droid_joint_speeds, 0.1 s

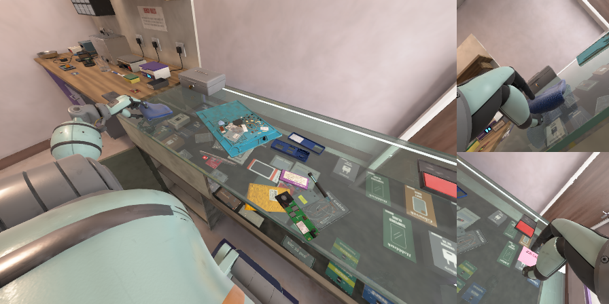R joints 106 81 -75 130 84 -88 49, 429 -330 214, -2 0 -100, 100 0 -2, 21, tips 15 21 125, 15 72 126, 6 43 74, -10 41 66. L joints -12 46 64 71 102 -66 -73, 373 755 33, 68 5 -73, -73 11 -67, 20, tips 15 -23 124, 15 -71 125, 6 -43 74, -10 -40 66. Torso joints 318. Camera 111 49 413, 55 42 -72, 60 -80 -1

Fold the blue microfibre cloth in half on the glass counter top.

[0.00, 0.00, 0.00, 0.00, 0.00, 0.00, 0.00, 0.78, 0.000, 0.000, 0.000, 0.000, 0.000, 0.000, 0.000, 0.000, 0.000, 0.000, 0.000, 0.000, 0.06, 0.00, -0.08, -0.02, -0.02, 0.04, -0.01, 0.79, 0.000, 0.000, 0.000, 0.000, 0.000, 0.000, 0.000, 0.000, 0.000, 0.000, 0.000, 0.000, 0.000]
